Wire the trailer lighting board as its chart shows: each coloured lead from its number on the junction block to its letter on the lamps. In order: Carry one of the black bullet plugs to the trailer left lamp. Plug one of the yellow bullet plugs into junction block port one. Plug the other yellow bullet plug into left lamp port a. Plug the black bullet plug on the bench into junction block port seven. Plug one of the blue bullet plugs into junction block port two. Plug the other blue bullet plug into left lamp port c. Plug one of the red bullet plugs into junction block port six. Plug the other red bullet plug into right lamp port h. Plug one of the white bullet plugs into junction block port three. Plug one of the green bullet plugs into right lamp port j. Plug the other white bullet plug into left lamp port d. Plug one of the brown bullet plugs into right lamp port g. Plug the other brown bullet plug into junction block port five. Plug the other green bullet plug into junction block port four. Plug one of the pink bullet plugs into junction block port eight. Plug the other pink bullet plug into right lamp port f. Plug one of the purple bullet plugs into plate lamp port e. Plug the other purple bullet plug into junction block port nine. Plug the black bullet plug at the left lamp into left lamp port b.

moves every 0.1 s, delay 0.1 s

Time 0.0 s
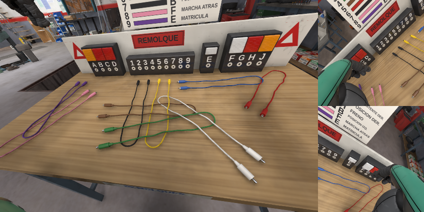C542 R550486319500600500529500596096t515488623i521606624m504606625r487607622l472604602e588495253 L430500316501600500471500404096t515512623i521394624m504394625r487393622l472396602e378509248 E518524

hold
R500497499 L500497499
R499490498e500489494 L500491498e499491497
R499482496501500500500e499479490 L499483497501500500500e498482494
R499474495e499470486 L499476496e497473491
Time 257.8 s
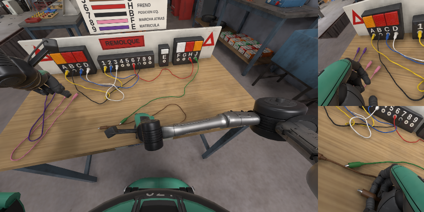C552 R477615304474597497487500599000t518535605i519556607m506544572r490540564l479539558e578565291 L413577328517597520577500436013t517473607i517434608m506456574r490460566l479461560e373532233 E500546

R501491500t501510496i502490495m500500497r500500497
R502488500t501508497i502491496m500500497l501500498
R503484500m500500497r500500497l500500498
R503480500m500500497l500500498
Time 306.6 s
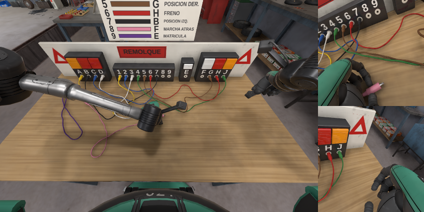C552 R588579328483597520576500564013t517527606i517567608m506543574r490540566l479539560e630533234 L502613321522597506526500403009t518470606i520439608m507455562r490457556l478458551e418535297 E500546

Lm499501507r500502504l501503504
Li499500500m499500506r500500506l500501504
L500499500m500500504l500501504
L500495500m500500502l500500502
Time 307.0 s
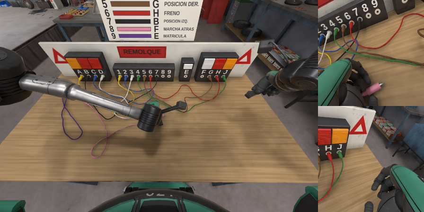C552 R588579328483597520576500564013t517527606i517567608m506543574r490540566l479539560e630533234 L502613321522597506526500403014t517473607i518434608m506456572r491460563l479461557e418535297 E500546

L500488500r500500502l500500501
L496481500
L489477501500498500500
R495500499500504500500 L475474502500494499500
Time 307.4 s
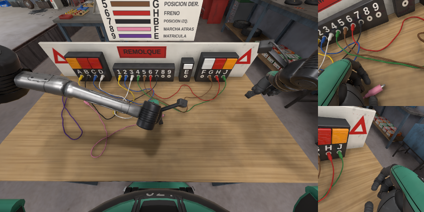C552 R588579328483597520576500564013t517527606i517567608m506543574r490540566l479539560e629533234 L501608321522597506526500403013t517473607i517434608m506457574r491460566l478461559e415532296 E500546

R485502498500511500500 L458471503500490499500
R471505498500521500500 L445471503500487499500e456482471
R459507497499530500500 L439473504500485500500
R451509496499536499500e467476588 L438477504500485500500
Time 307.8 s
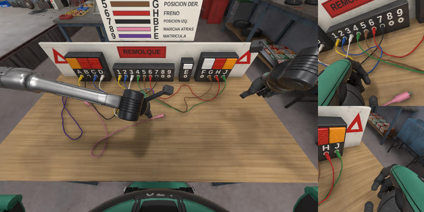C552 R581580327487596523588500548013t517527606i517567608m506543574r490540566l479539560e626528250 L484596323522597509539500408013t517473607i517434608m506457574r491460566l478461559e399526285 E500546

R448509496500539499500e453479590 L437480504500485500500
R446510496500539499500e443480582 L436481504500485500500
R446511496499539500500e435481570 L436483503500485500500
R445509496499539500500e433484557 L437481504501486500500
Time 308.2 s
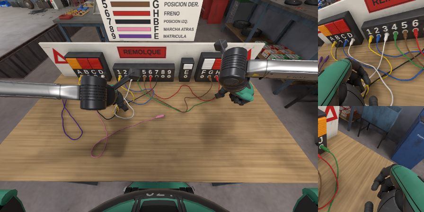C552 R563584326499596526600500505013t517527606i517567608m506543574r490540566l479539560e612522276 L462589324520597513555500417013t517473607i517434608m506457574r491460566l478461559e386525271 E500546

R445510496500540500500e435499546 L437483503500487500500
R444512496500540500500e438512537 L437484503500487500500
R443513496500539501500e441520529 L437484504500488500500
R441514496499539501500 L442487504500490500500
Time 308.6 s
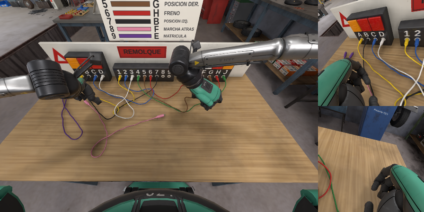C552 R540589324515596522584499446013t517527606i517567608m506543574r490540566l479539560e581523298 L434581326518597518571500430013t517473607i517434608m506457574r491460566l478461559e374529245 E500546

R439515496499539502500 L453490503500493500500
R438517497500538502500 L466493502
R438519497501535501500 L478495501
R444520497500528501500 L488497501
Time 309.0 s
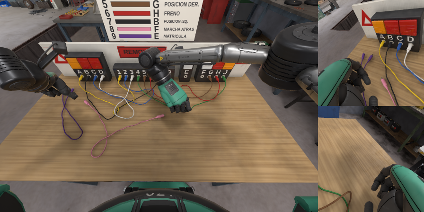C552 R516595322524596512546499411013t517527606i517567608m506543574r490540566l479539560e559532303 L416578327517597520577499436013t517473607i517434608m506457574r491460566l478461559e373533234 E500546

R454518497500518501500 L495498500
R469516498500509502500
R482513498501503502500 L501499499500499500500
R492509499 L501500500
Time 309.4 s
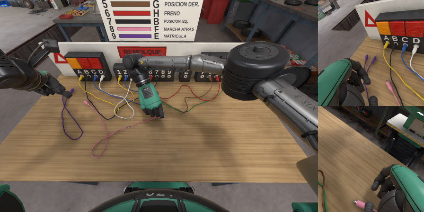C552 R501601321526596506526499403013t517527606i517567608m506543574r490540566l479539560e548537302 L414577327517597520577500436013t517473607i517434608m506457574r491460566l478461559e373533233 E500546

R497504500
hold
hold
hold
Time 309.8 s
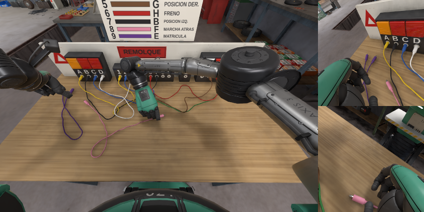C552 R499604320525597507525500403013t517527606i517567608m506543574r490540566l479539560e546539302 L414577327517597520577500436013t517473607i517434608m506457574r491460566l478461559e373533233 E500546

R504513501500496500500e502516498
R508525503500493500500e501523497
R508528502500494500500
R504519502
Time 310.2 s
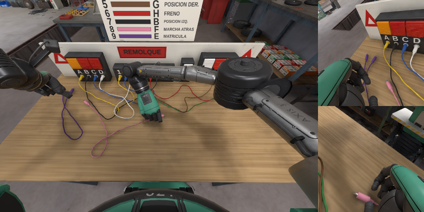C552 R501610321525597508531500405013t517527606i517567608m506543574r490540566l479539560e546544301 L414577327517597520577500436013t517473607i517434608m506457574r491460566l478461559e373533233 E500546

R501513500500499500500
R500508499
R500504500
hold
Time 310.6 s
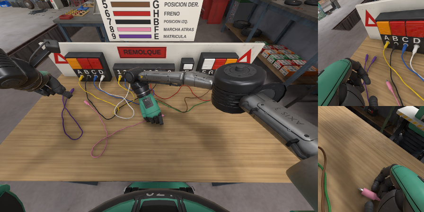C552 R501615322525597508532500405012t518527606i517566608m506543574r490540566l479539560e546547301 L414577328517597520577500436013t517473607i517434608m506457574r491460566l478461559e373533234 E500546

hold
Rt499502501i500498500
Rt500504501i501495501
hold
Rt500504500i501495500
Ri500495500
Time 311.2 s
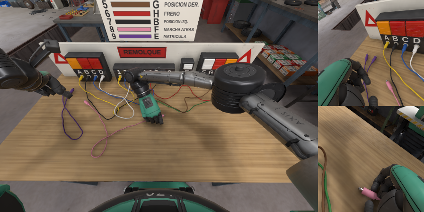C552 R501615322524597508532500405008t518530606i518563608m506543574r490540566l479539560e545547300 L414577328517597520577500436013t517473607i517434608m506457574r491460566l478461559e373533233 E500546

Rt499502500i500495500
R500501500t499502500i500495500
R500499500t499503500i500495500
R500497500t500502499i501497498
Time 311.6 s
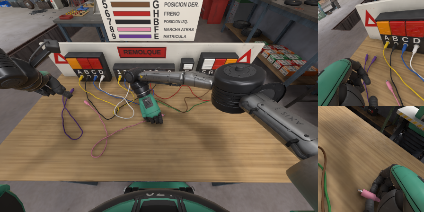C552 R501615322524597508532500405003t518532606i518558608m506543574r490540566l479539560e545547301 L414577328517597520577500436013t517473607i517434608m506457574r491460566l478461559e373533234 E500546

R499493500t501511494i502490493m500500498r500500498l500500498
R498488499t503518489i504484488m500500497r500500497
R498483499t502513493i503488493m500500497l501500497
R498479498t501509497i502491497m500500497r500500497l501501497
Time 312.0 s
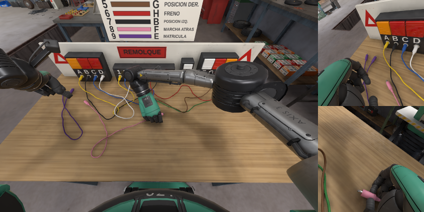C552 R500612321524597508532500405000t518535605i519556606m507543572r490540564l479539558e546545301 L414577327517597520577500436013t517473607i517434608m506457574r491460566l478461559e373533233 E500546

R497477499t501508497m500500497r500500497
R497478499m500500497l500500498
R499486499i501491494m500500497r500500497l500500498
hold
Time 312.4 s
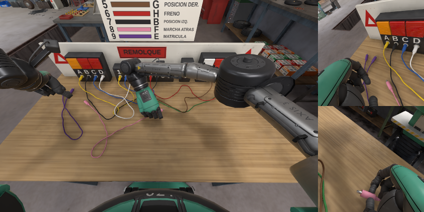C552 R499604321524597508532500405000t518534606i520556608m507543568r490540561l479540555e547542301 L414577328517597520577500436013t517473607i517434608m506457574r491460566l478461559e373533233 E500546

Rt501509495m500500497r500501497l500501498
hold
Ri501491495m500500497r500501498l500501498
R500494501500498500500
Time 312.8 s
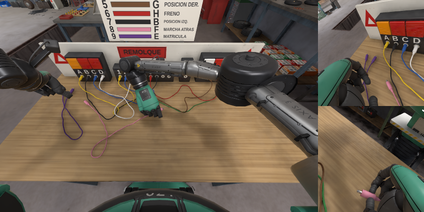C552 R499603321524597508532500405000t518535606i519556608m507544565r490541558l479541553e547541302 L414577328517597520577500436013t517473607i517434608m506457574r491460566l478461559e373533233 E500546

R500484504501495500500
R502477511503487500500m500502499r499501499l500501499e497477502
R504476519505476501500e495470502
R505480526506469501500e499474500
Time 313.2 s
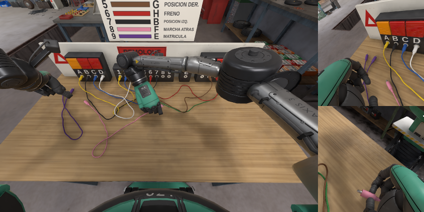C552 R500596324523596514543502410001t518535606i519556608m507545563r490542557l478542551e546534302 L414577327517597520577500436013t517473607i517434608m506457574r491460566l478461559e373533233 E500546

R506485529507466502500t502510495i502490494r500501499e503476500
R507492530507465502500e507472499
R508496532507465503500t502512494i501488493e512473499
R508500533506466504500t502514492i500486491e518481499
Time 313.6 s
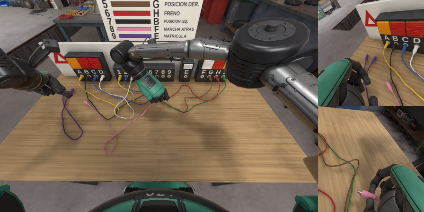C552 R501592335512595528575510435001t518535606i522556608m507545563r490543556l478542551e547526302 L414577327517597520577500436013t517473607i517434608m506457574r491460566l478461559e373533233 E500546

R509503535505466505500t503517490i500484489
R509506539505465505500t503519489i501483488
R509512543504466506500t503520488i503481487e528502500
R508515541503472505500i504482487e522510501
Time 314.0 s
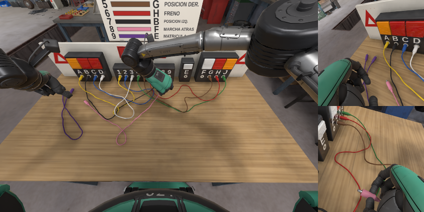C552 R504593349490593536596519478001t519535606i519556607m507545563r490543556l478542551e555521302 L414577327517597520577500436013t517473607i517434608m506457574r491460566l478461559e373533233 E500546

R506518534502482504500e513513501
R504517524501492502500
R501514515
R500509507
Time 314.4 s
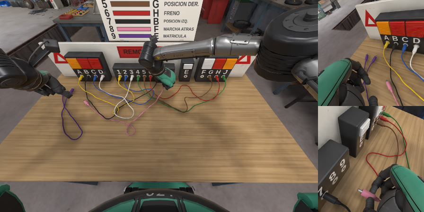C552 R506599363476591533597524506001t519535605i519556607m507545563r490543556l478542551e560524302 L414577327517597520577500436013t517473607i517434608m506457574r491460566l478461559e372533233 E500546

R500504502501500500500t502516491i503485490
Rt501512494i502488493m500500499r500501499l500500499
Rt501508496i501492495
hold
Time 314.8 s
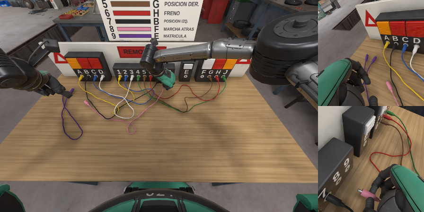C552 R506601365475591534597524507001t519535606i519556608m507545563r490543556l478542551e559526302 L414577327517597520577500436013t517473607i517434608m506457574r491460566l478461559e373533233 E500546

Ri501491495
hold
R500500501
R500503507496502501500
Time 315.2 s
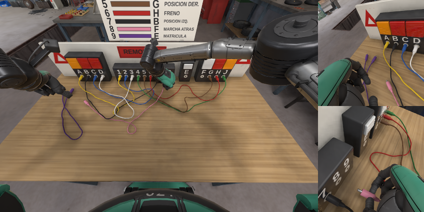C552 R506601365475591534597524506001t519535606i520556608m507545562r490544555l478542550e559526302 L414577327517597520577500436013t517473607i517434608m506457574r491460566l478461559e373533233 E500546

R500506513492503501500
R499508518490504501500
R500508520490504501500t502511494i501489493m500500501r500500501l501500501
R499507517492503501500t502513493i501487492
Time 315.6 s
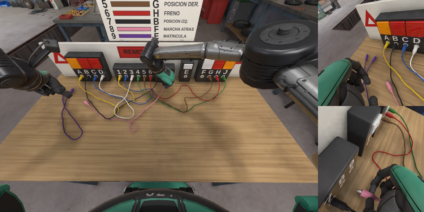C552 R506603369476593527597525501001t519535606i520556608m507545562r490544555l478542550e554530303 L414577327517597520577500436013t517473607i517434608m506457574r491460566l478461559e373533233 E500546

R500504513495502501500t502515491i501485490
R500502509t502517490i501483489
R501500507t502519489i503482488e492509498
R500500506t502515492i503486491e494509498
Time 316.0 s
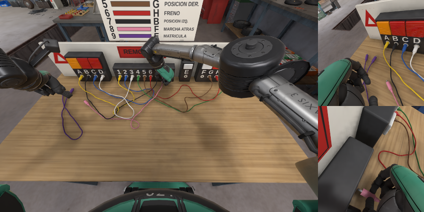C552 R505606375475595519596526495001t519535605i519556607m507545563r490543556l478542551e544536302 L414577327517597520577500436013t517473607i517434608m506457574r491460566l478461559e373533233 E500546

R501500506t501511495i502490494m500500499r499500499l500500499e494508499
R500500507t501508496i501492495e491506498
R500499507i501491495e490505498
R500498506t501511495i499488493 L500499500
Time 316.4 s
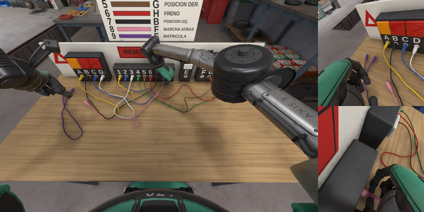C552 R505606377475595519596526495001t519535606i520556608m507545562r489543555l478542550e541538301 L414577327517597520577500436013t517473607i517434608m506457574r491460566l478461559e373533233 E500546

R501500504t502513493i502487492m500500501l500500501
Rt503515492i502485490
R500500503t504517490i502483488
Rt504519489i503482487
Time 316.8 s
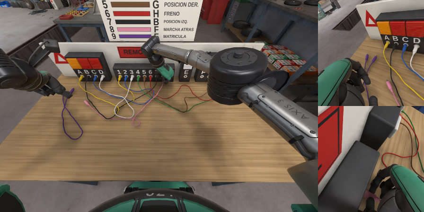C552 R505606378475595520596526495001t518535605i520556608m507545562r489543555l478542551e540539301 L414577328517597520577500436013t517473607i517434608m506457574r491460566l478461559e373533234 E500546

R500499504t504520488i504481487
R501499507
R502500509
R503500509
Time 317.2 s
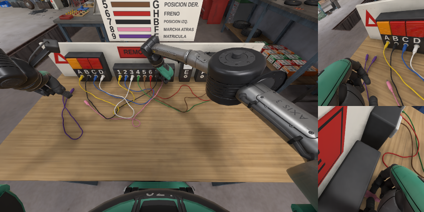C552 R505606379475595520596526496000t518536605i519556607m507545563r489543555l477542551e537539300 L414577328517597520577500436013t517473607i517434608m506457574r491460566l478461559e373533234 E500546

R503500507
R503500507
R501500507
R499500508t504519488
